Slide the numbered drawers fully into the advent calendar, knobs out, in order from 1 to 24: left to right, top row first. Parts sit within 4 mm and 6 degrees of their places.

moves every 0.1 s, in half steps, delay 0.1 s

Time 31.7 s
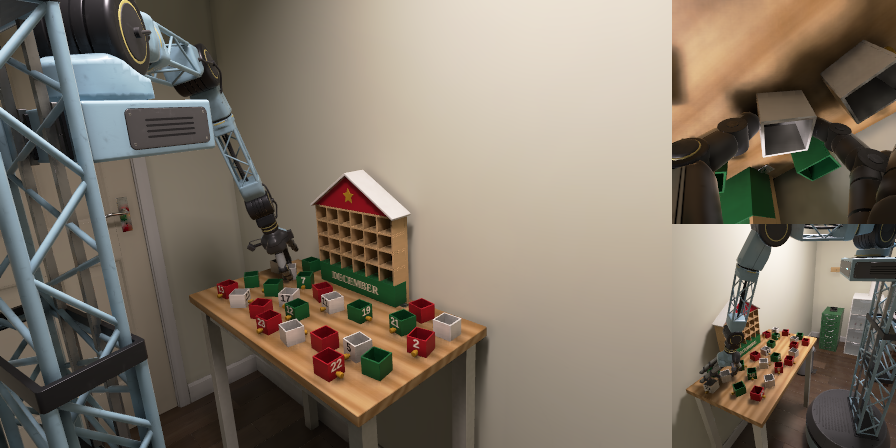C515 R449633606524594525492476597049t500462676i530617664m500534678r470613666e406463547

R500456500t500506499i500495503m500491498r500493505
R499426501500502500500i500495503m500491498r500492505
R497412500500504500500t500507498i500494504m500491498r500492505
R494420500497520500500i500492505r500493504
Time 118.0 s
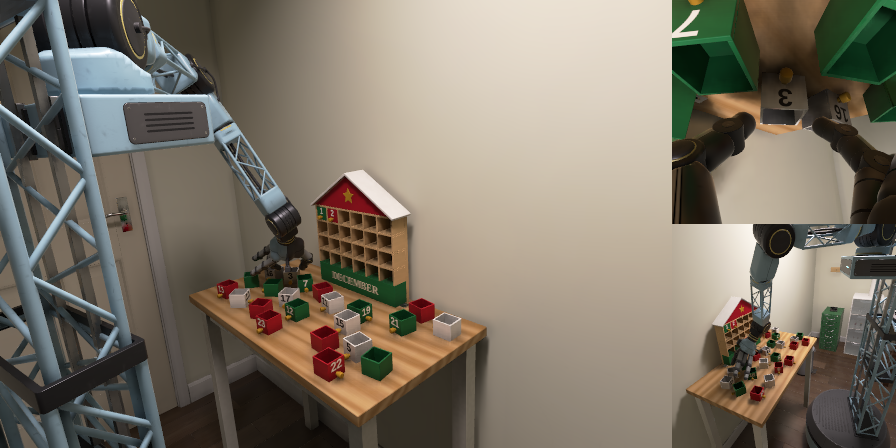C515 R452627592493576564400494496060t500458676i530624657m500541678r470623659e401474546

R500522500
R500508500
hold
hold
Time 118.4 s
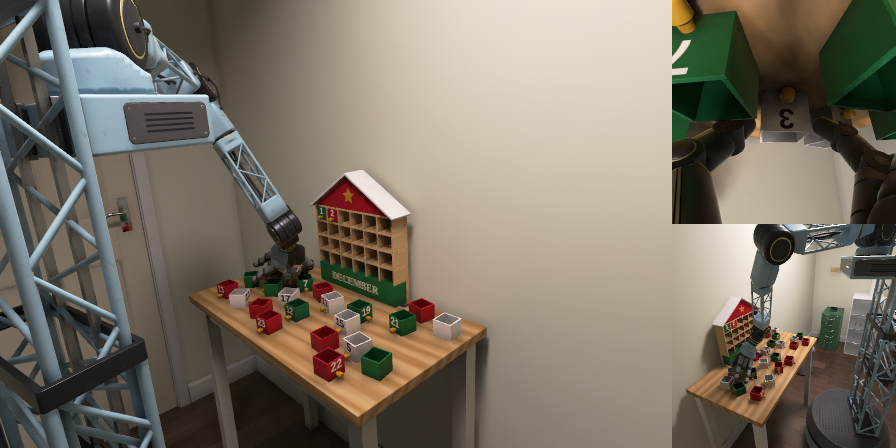C515 R452631592493576564400494496060t500458676i530624657m500541678r470623659e402476546

hold
Rt500502500m500498500r500502498
Rt500505500m500495500
hold
Rt500505500m500495500
Rt500505500m500495500
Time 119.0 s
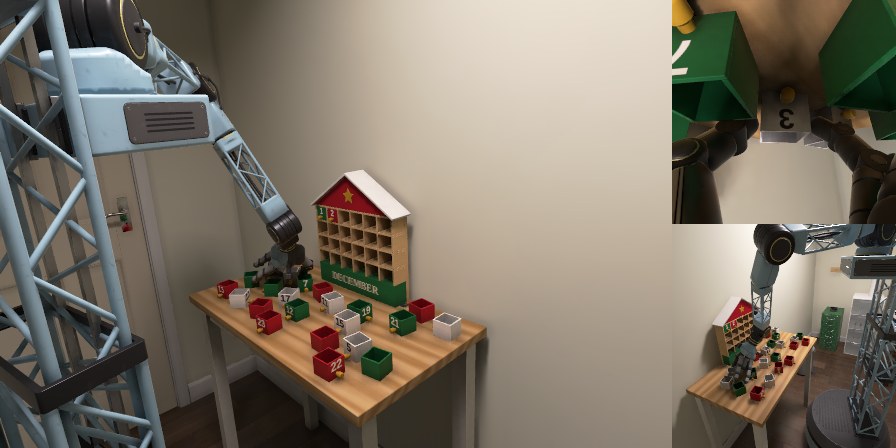C515 R452631592493576564400494496052t500462676i530624657m500537678r470622660e402476546

Rt500505500m500495500
Rt500503499i500498502m500496499r500501499
Ri500495504m500496499r500499501
Rt500503499i500494505m500494499r500497502
Ri500495504r500497502
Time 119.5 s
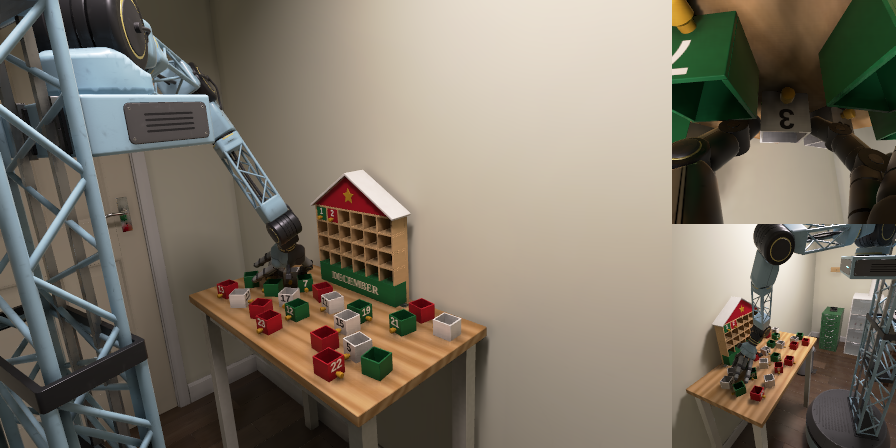C515 R452631592493576564400494496048t500464676i530620661m500534678r470620661e402476546

Ri500494505r500497502
Ri500494505m500495499r500494504
Rr500493505
R500494500t500505499i500499500m500493498r500495504
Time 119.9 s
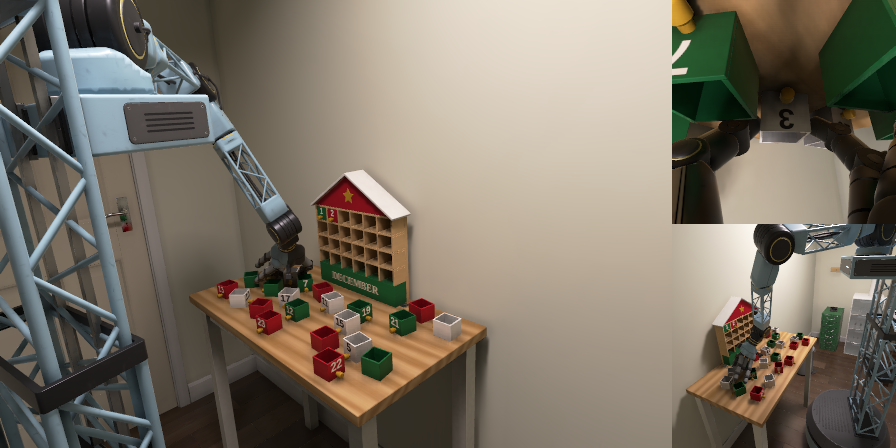C515 R452631592493576564400494496047t500464676i530614666m500534678r470614665e402476546

R500472500t500509498i500501499m500487497r500496503
R500446500t500514497i500498501m500481495r500493504
R501424499i500492505m500481495r500493504
R505416494500502500500m500481495r500492505e485426502
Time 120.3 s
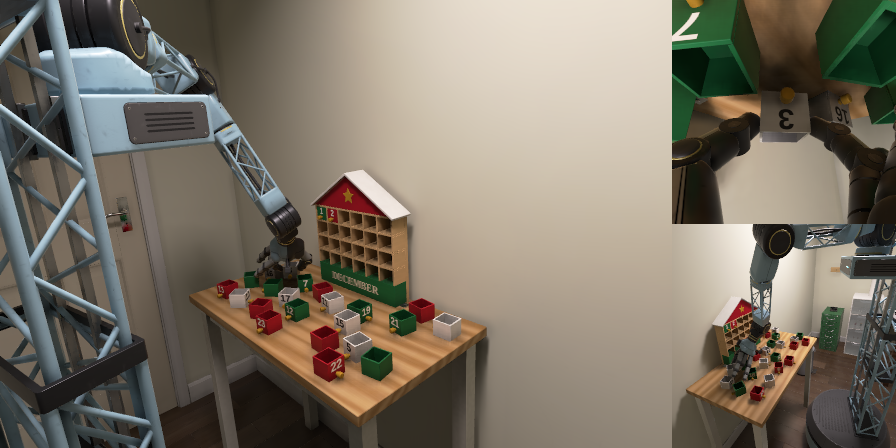C515 R452621592493576564400495496045t500465676i530612667m500533678r470607670e400467546

R515414481503508500500i500492505r500492505
R528418464504516498500i500492505r500492504
R543424445507524498500t500512497i500492504m500482495
R554428433507530498500
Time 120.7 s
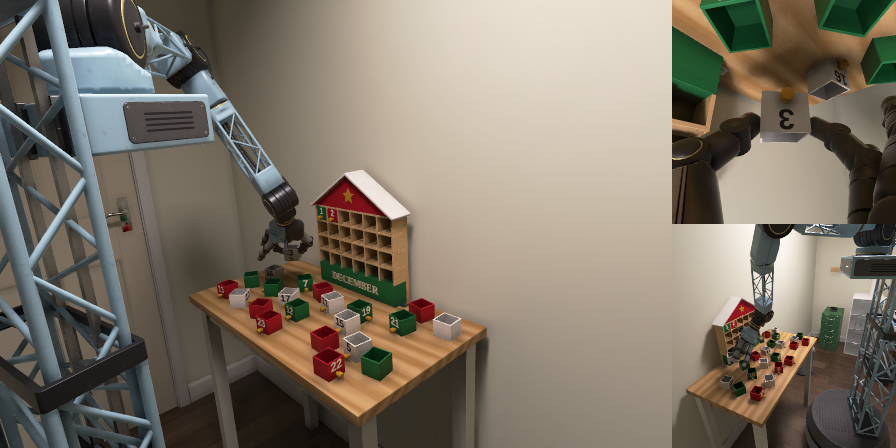C515 R457604585501574567400495507045t500465676i530601673m500533678r470598675e398453546

R559432424508534497500i500496502r500497501
R561432423508536497500i500496502
R562434421510536495500e498460496
R564434423508536494500
